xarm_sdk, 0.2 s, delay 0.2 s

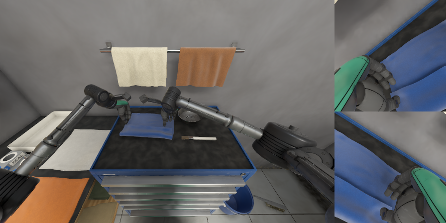R 529 12 182, -5 9 -99, 99 -8 -6, 22, tips 15 28 124, 21 65 126, 4 66 125, -13 66 122, -28 68 109. L 551 216 184, -8 -8 -99, -99 10 7, 20, tips 15 -29 124, 21 -65 125, 4 -65 125, -13 -65 122, -27 -67 109. Base. Head 0 36. Camera 100 0 581, 79 0 -61, 0 -100 0
right.set_servo_cartesian([528.7, 11.7, 182.4, -176.4, -5.1, 84.9])
right.set_gripper_position(198)
right.move_thumb(15.2, 28.2, 124.1)
right.move_index(21.1, 65.3, 125.6)
right.move_middle(4.3, 65.8, 125.2)
right.move_ring(-12.7, 65.9, 121.7)
right.move_little(-27.7, 67.9, 109.1)
left.set_servo_cartesian([550.6, 215.6, 184.2, 176.0, -5.2, -95.2])
left.set_gripper_position(181)
left.move_thumb(14.9, -29.1, 124.3)
left.move_index(20.8, -64.6, 124.9)
left.move_middle(3.9, -64.6, 125.0)
left.move_ring(-12.6, -64.7, 121.8)
left.move_little(-27.2, -66.7, 108.8)
base.move(0.0, 0.0, 0.0)
head.move(-0.1, 36.1)

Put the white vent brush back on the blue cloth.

right.set_servo_cartesian([512.3, -46.4, 181.6, -177.9, -2.8, 85.9])
right.set_gripper_position(271)
right.move_thumb(15.2, 23.8, 124.1)
right.move_index(21.1, 69.4, 125.6)
right.move_middle(4.3, 69.8, 125.1)
right.move_ring(-12.7, 70.0, 121.7)
right.move_little(-27.7, 72.0, 109.0)
left.set_servo_cartesian([557.6, 237.2, 189.1, 177.2, -8.3, -94.5])
left.set_gripper_position(180)
left.move_thumb(15.0, -28.5, 124.2)
left.move_index(20.9, -65.1, 124.7)
left.move_middle(3.9, -64.5, 125.0)
left.move_ring(-12.6, -64.9, 121.8)
left.move_little(-27.1, -66.8, 108.8)
base.move(0.1, 0.0, 0.0)
head.move(-0.2, 36.0)
